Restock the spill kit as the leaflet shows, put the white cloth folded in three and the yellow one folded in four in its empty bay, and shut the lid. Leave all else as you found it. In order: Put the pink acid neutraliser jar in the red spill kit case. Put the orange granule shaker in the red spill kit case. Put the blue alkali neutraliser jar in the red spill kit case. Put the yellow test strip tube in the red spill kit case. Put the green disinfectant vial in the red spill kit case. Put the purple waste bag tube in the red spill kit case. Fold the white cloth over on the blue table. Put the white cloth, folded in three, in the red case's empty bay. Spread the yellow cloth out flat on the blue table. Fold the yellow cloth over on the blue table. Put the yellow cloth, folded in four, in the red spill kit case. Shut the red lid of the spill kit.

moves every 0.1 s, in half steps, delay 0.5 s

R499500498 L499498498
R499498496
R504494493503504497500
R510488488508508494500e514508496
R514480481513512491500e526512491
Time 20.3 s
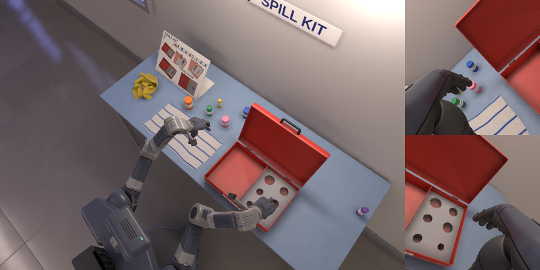C562 R544807316500600500579500562096t515488623i521606624m504606625r487607622l472604602e482816310 L481802405500600500421500438096t515512623i521394624m504394625r487393622l472396602e418815392

R518470472516516488500e533514486
R522462467519518483500e538514482
R521454464522520479500e544518477
R517446461526522474500e552522471
R511440462527520470500e555528466
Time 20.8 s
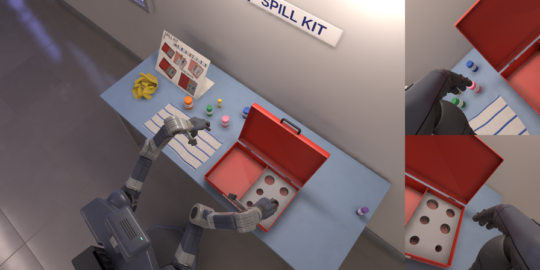C562 R546806315502600503580497559096t515488623i521606624m504606625r487607622l472604602e483816310 L481802405500600500421500438096t515512623i521394624m504394625r487393622l472396602e418815392

R502438465526516466500e560530457
R489438472522512465500e560530450
R477442485521508464500e560532442
R465452498517500463500e557534437
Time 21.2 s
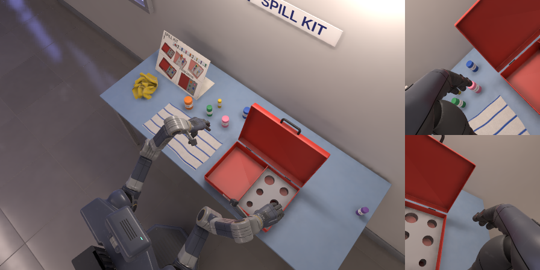C562 R551796308519597518587475544096t515488623i521606624m504606625r487607622l472604602e494821304 L481802405500600500421500438096t515512623i521394624m504394625r487393622l472396602e418815392

R452472514508492465500e556536428
R444496530502486470500e552536421
R440524543494480476500e546540418
R437556553488476484500e539536413
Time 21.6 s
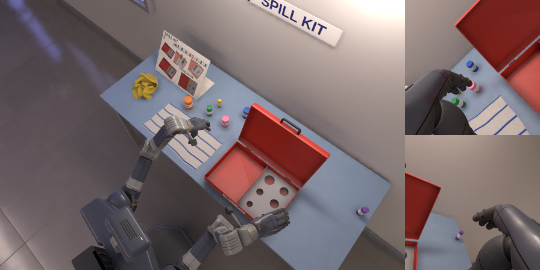C562 R552781302546583531580446526096t515488623i521606624m504606625r487607622l472604602e508827293 L481802405500600500421500438096t515512623i521394624m504394625r487393622l472396602e418815392

R437588555481474495500e531536411
R439616547476472506500e523532411
R440638535471474515500e516530413
R440654520469476522500e510530413
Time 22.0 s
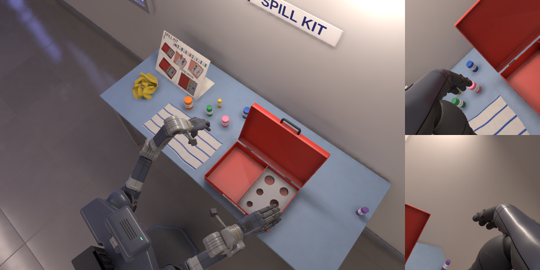C562 R542777307563568538562426528096t515488623i521606624m504606625r487607622l472604602e519835276 L481802405500600500421500438096t515512623i521394624m504394625r487393622l472396602e418815392

R441660504468478531500e502528420
R439658487467482534500e499528425
R437648472469488537500e494520432
R436632461471492537500e492518440
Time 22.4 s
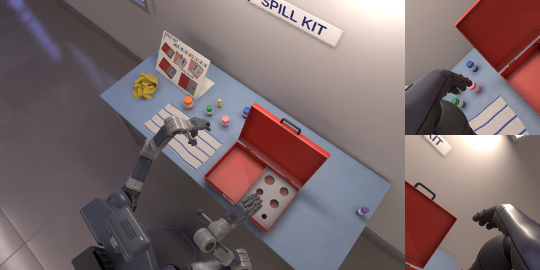C562 R530795318559571539553430548096t515488623i521606624m504606625r487607622l472604602e524840261 L481802405500600500421500438096t515512623i521394624m504394625r487393622l472396602e418815392

R439614458474492534500e488516447
R444596457477494531500e488514455
R451574459480498528500e491512466
R462554466483500522500e492508477
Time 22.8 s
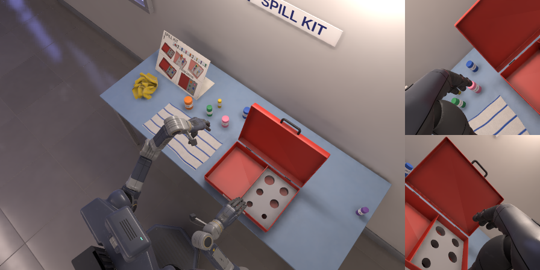C562 R516831319538589527555455570096t515488623i521606624m504606625r487607622l472604602e525846243 L481802405500600500421500438096t515512623i521394624m504394625r487393622l472396602e418815392

R472534475487500515500e496504484
R483518487e498504491
Re499502498
R498498499500500500500
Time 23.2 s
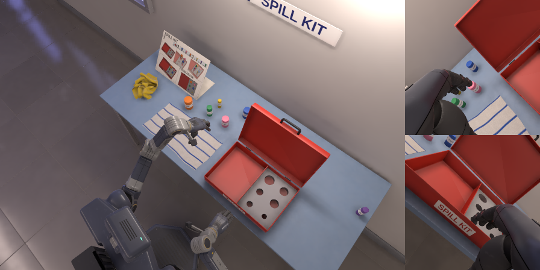C562 R501860308509599507560489580096t515488623i521606624m504606625r487607622l472604602e522850228 L481802405500600500421500438096t515512623i521394624m504394625r487393622l472396602e418815392

R498498499
hold
hold
hold
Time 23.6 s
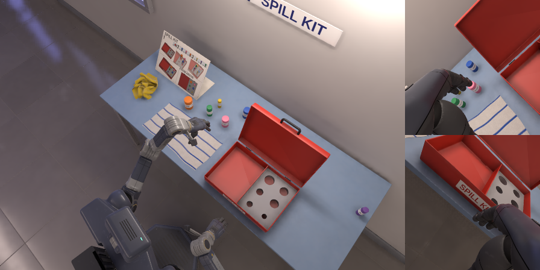C562 R495867303500600500560500580096t515488623i521606624m504606625r487607622l472604602e522851226 L481802405500600500421500438096t515512623i521394624m504394625r487393622l472396602e418815392

hold
R496498499
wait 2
R504494493t500501500i500499500m500499500r500499500e498496487
R532480469t500509501i500491501m500491500r500491500l500493504e482478432
R561466447t500512501i500487501m500488500r500488500l500491505e461470389
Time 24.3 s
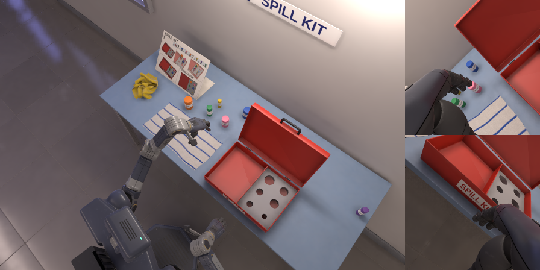C562 R495867303500600500560500580096t515488623i521606624m504606625r487607622l472604602e522851226 L481802405500600500421500438096t515512623i521394624m504394625r487393622l472396602e418815392

R573460433t500513501i500487501m500488500r500488500l501491504e450492397
R574458431t500506500i500495500m500495500r500495500l501496502e453514422
R573458433t500504500i500497500m500495500r500495500l500498501e460514445
R572460435t500505500m500499500l500497501e466510457
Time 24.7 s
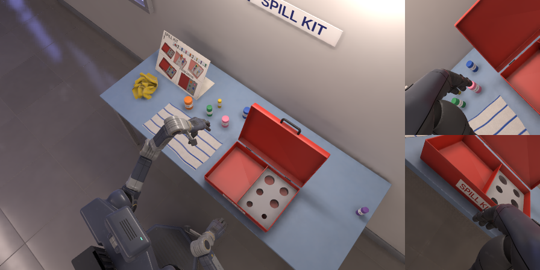C562 R496866302500600500560500580096t515489623i521604625m504606625r488606622l472604602e521851225 L481802405500600500421500438096t515512623i521394624m504394625r487393622l472396602e418815392

R572460435t500513500i500494500m500496500e473502470
R572460435t500504500i500499500m500499500e472484465
R572460435t500497500m500498500e472468465
R566462438t500493500l500499501e482476476
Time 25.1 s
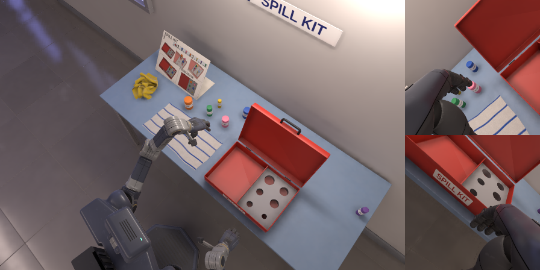C562 R513857288500600500560500580074t515502624i521591626m504593625r488593622l473595607e512848204 L481802405500600500421500438096t515512623i521394624m504394625r487393622l472396602e418815392

R540476461
Rl500499500
Rl500501500
hold
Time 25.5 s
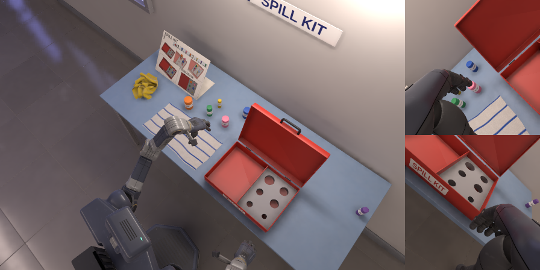C562 R529849273500600500560500580063t515510624i521587626m504590625r488590622l473591608e505848195 L481802405500600500421500438096t515512623i521394624m504394625r487393622l472396602e418815392

R496498501
hold
hold
hold
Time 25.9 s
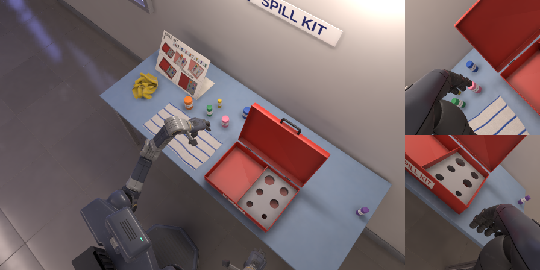C562 R537845266500600500560500580069t515504624i521589626m504589625r488590622l472591609e502845192 L481802405500600500421500438096t515512623i521394624m504394625r487393622l472396602e418815392

R496498501
hold
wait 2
R498496499e501496502 L496498499e499498502
R498488499e501488502 L496490499e499492502
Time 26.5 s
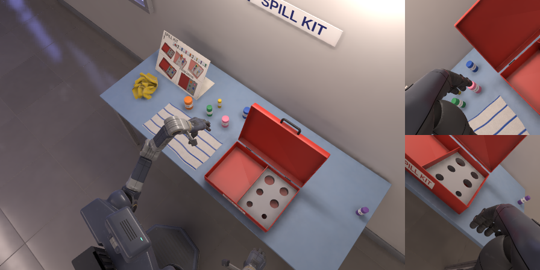C562 R537844267500600500560500580069t515504624i521589626m504589625r488590622l472592608e502845192 L481802405500600500421500438096t515512623i521394624m504394625r487393622l472396602e418815392

R498480499e502480501 L498480499e502480501
R498470499e502470501 L498468499e502470499
R498460499e501462502 L496460499e502462499
R496450501e503454503 L496452499e501454498
R496446501e505450504 L498448501e501450496
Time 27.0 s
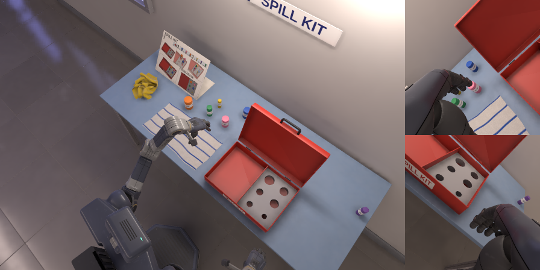C562 R537844267500600500560500580069t515504624i521589626m504589625r488590622l472592608e502845192 L481801405500600500421500438096t515512623i521394624m504394625r487393622l472396602e418815392

R498454499e503456503 L498454501e503456497
R498460499e501460502 L496460499e502462499
R498464499e502462501 L496464499e500464500
R498464499e501464502 L498464499e500466500
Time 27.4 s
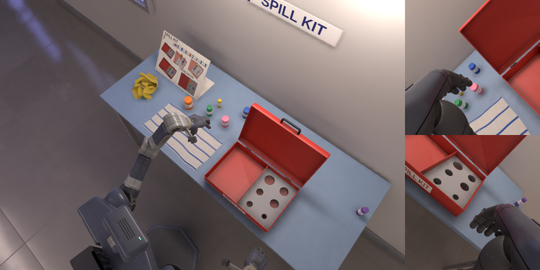C562 R537836267500600500560500580069t515504624i521589626m504589625r488590622l472592608e502838192 L481794405500600500421500438096t515512623i521394624m504394625r487393622l472396602e418808392

R498460499e501462502 L498460501e502462501
R496458501e501458502 L496458499e502460501
R496458501e501458502 L496458499e500460500
R498460499e502460501 L496460501e500462500
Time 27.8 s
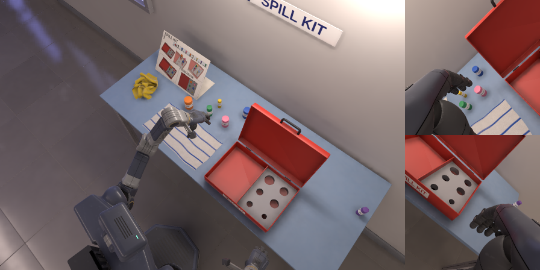C562 R537826267500600500560500580069t515504624i521589626m504589625r488590622l472592608e503828192 L481784405500600500421500438096t515512623i521394624m504394625r487393622l472396602e418798391

R498458499e501460502 L496460501e500462500
R496458499e501460502 L498460499e502460501
R496456501e501458502 L498456499e502458501
R498456499e502456501 L496456499e500456500
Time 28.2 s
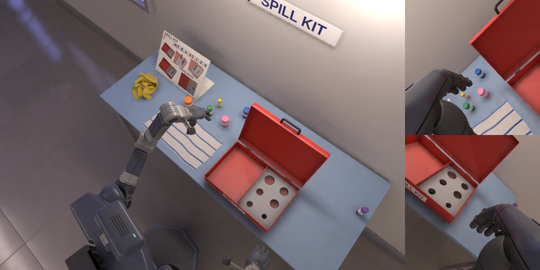C562 R537817267500600500560500580069t515504624i521589626m504589625r488590622l472592608e503820192 L481775405500600500421500438096t515512623i521394624m504394625r487393622l472396602e418789391

R498458499e502458501 L496460499e500460500
R496462499e502462501 L496462499e502464501
R496460501e501460502 L496458499e502460499
R498460499e501460502 L498460499e502460501
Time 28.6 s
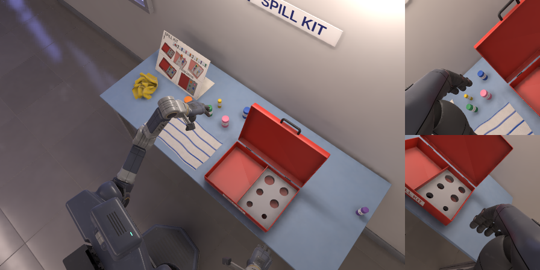C562 R537808267500600500560500580069t515504624i521589626m504589625r488590622l472592608e503811192 L481766405500600500421500438096t515512623i521394624m504394625r487393622l472396602e418780392

R498462499e500462500 L498464499e499466502
R496470499e498468499 L496472501e499472504
R496482501e500480500 L496482501e499484504
hold
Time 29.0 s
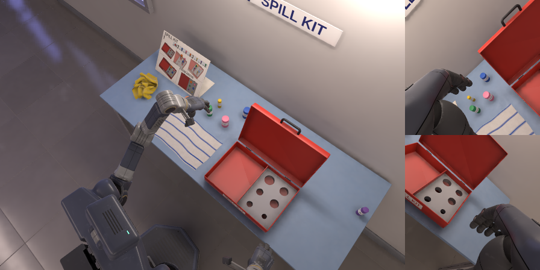C562 R537799267500600500560500580069t515504624i521589626m504589625r488590622l472592608e502801192 L481757405500600500421500438096t515512623i521394624m504394625r487393622l472396602e418771392

hold
hold
hold
hold
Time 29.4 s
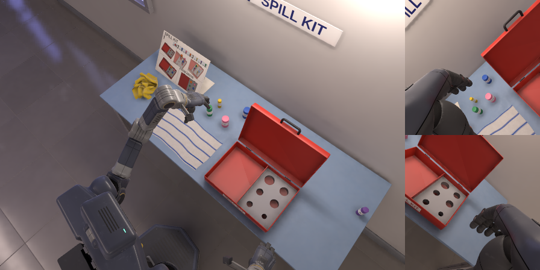C562 R537792267500600500560500580069t515504624i521589626m504589625r488590622l472592608e502793192 L481750405500600500421500438096t515512623i521394624m504394625r487393622l472396602e418763392

B502499500
B507498500
R500498500 B514495501
B522492502
B529489502
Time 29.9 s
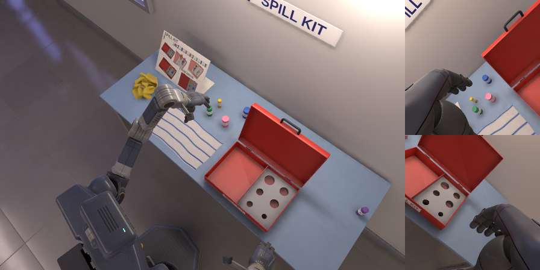C562 R537792267500600500560500580069t515504624i521589626m504589625r488590622l472592608e502792192 L481749405500600500421500438096t515512623i521394624m504394625r487393622l472396602e418762392

B536488502
B541486503
B545484503
B549483503
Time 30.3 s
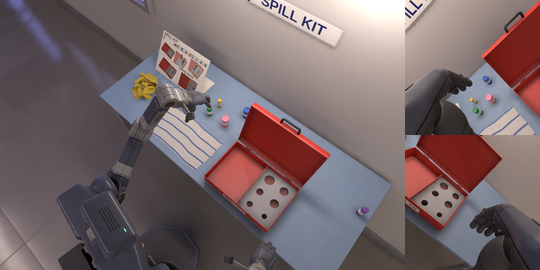C562 R539791268500600500560500580069t515504624i521589626m504589625r488590622l472592608e505792193 L483749406500600500421500438096t515512623i521394624m504394625r487393622l472396602e421762393

B552482504
B553481504
B554481504
B553482503
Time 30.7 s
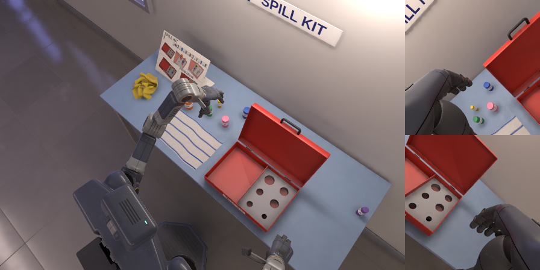C562 R558792275500600500559500581069t515504624i521589626m504589625r488590622l472592608e527792201 L501749413500600500422500438096t515512623i521394624m504394625r487393622l472396602e440762400

B552482503
B549483503
B545484503
B540486503
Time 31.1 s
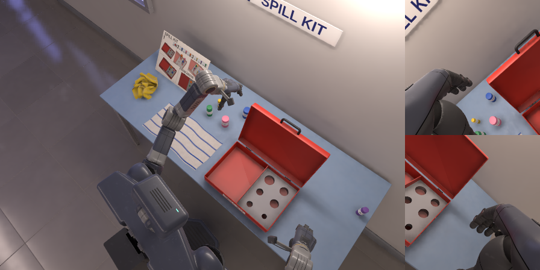C562 R578792284500600500558500581069t515504624i521589626m504589625r488590622l472592608e545792208 L520749421500600500423500437096t515512623i521394624m504394625r487393622l472396602e457762407

B535488503
B529490502
B522492501
B515494501
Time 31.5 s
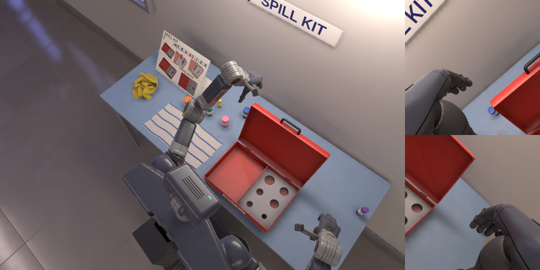C562 R602792294500600500558500582069t515504624i521589626m504589625r488590622l472592608e569792217 L542749430500600500423500436096t515512623i521394624m504394625r487393622l472396602e479762416

B507497501
hold
hold
hold
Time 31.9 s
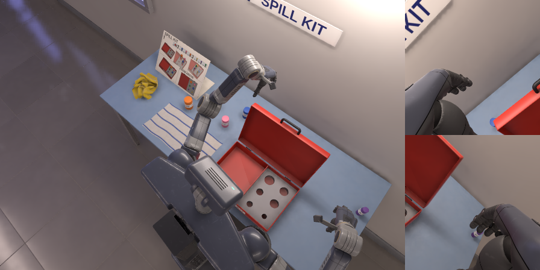C562 R618792301500600500557500582069t515504624i521589626m504589625r488590622l472592608e585792224 L557749437500600500424500435096t515512623i521394624m504394625r487393622l472396602e493762422

hold
hold
hold
hold
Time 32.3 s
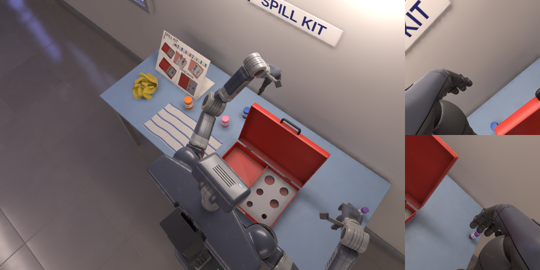C562 R622792302500600500557500582069t515504624i521589626m504589625r488590622l472592608e589792226 L560749438500600500424500435096t515512623i521394624m504394625r487393622l472396602e497762423

hold
hold
hold
hold
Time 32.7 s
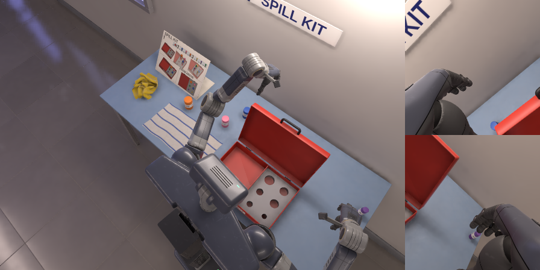C562 R621792302500600500557500582069t515504624i521589626m504589625r488590622l472592608e589792226 L560749438500600500424500435096t515512623i521394624m504394625r487393622l472396602e497762423

Li501500500r500511501l500502501
Li502500500m501500500r500542494l502524507
Li502500500m502500500r502563467l506554496
Lr503550448l507560468
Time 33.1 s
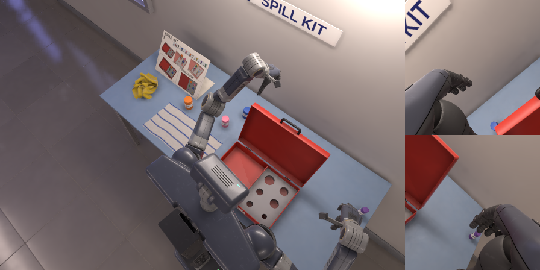C562 R621792302500600500557500582069t515504624i521589626m504589625r488590622l472592608e589792226 L560749438500600500424500435096t515512623i521394624m504394625r487393622l472396602e497762423

Ll505538455
Ll501511465
Ll500500486
Lt500499500i501502501m500501500r500499495l500499494
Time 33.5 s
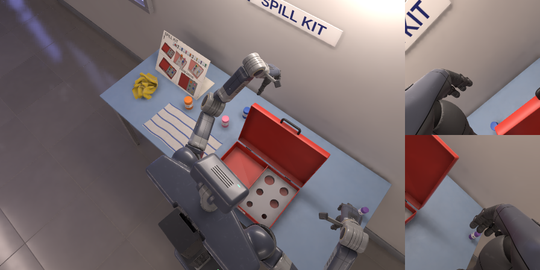C562 R621792302500600500557500582069t515504624i521589626m504589625r488590622l472592608e589792226 L560749438500600500424500435096t515512623i522395624m504394625r487411622l472403606e497762423

L485524508500504500500t500491501i500512501m500509500
L469560520500512500500t500489501i500514501m500512500e451550534
L458582530500516500500t500486501i500511500m500512500e415558542
L453586532500514500500t500497501i500498500m500501500e405552535
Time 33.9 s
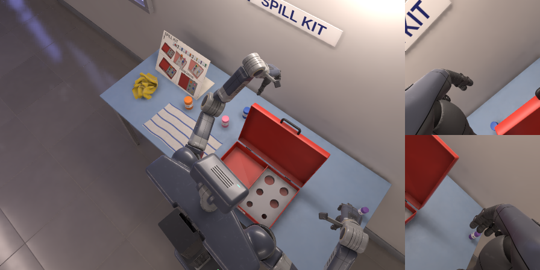C562 R621792302500600500557500582069t515504624i521589626m504589625r488590622l472592608e589792226 L560749438500600500424500435096t515512623i523394624m506394625r490461571l478462564e497762423

L454588531498514499500t500488501i500504500m500506500r500500498l500499499e404550525
L457588527498514499500t500496500i500504500m500504500r499500500e406548515
L459586526500512500500t500499499i500503500m500505500r500500501e425560508
L462586525500512500500t500501500i500501500m500502500r500500501e446568501
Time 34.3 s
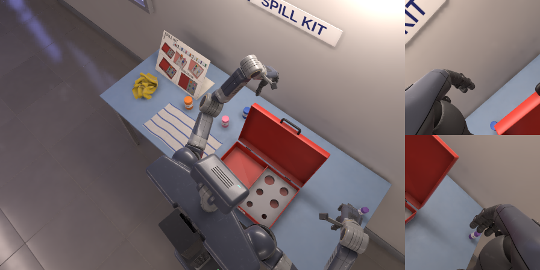C562 R621792302500600500557500582069t515504624i521589626m504589625r488590622l472592608e589792226 L557755440500600500421500438086t515504624i523406626m506402625r490460566l478461560e492768427

L463588527500510500500t501486499i500508500m500509499r500500498l501500499e454576495
L463590529500510500500t500499500i500501500m500501500r500500499l501501501e457576490
L463588527500508500500t500492500i500503500m500504500r500500499l501500500e459574484
L464588525500508500500t499508500i500496500m500496501r500500501l500500501e460568480
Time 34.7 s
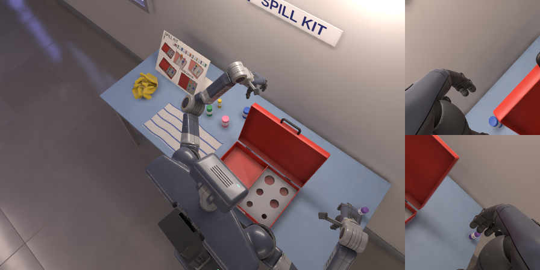C562 R621792303500600500557500582069t515504624i521589626m504589625r488590622l472592608e589792226 L548775447500600500415500447068t515493625i523411626m506409625r490460565l478461559e471779433

L464588525500508500500
L464590525500506500500
L466588526500506500500
L466588526500506500500
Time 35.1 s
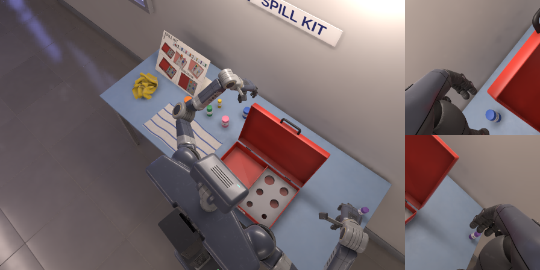C562 R621792303500600500557500582069t515504624i521589626m504589625r488590622l472592608e590792226 L540795453500600500411500455057t516487625i523416626m506416625r490460565l479461559e459795432

L465590528500506500500
L466590526500506500500
L466588526500506500500
L466588526500506500500
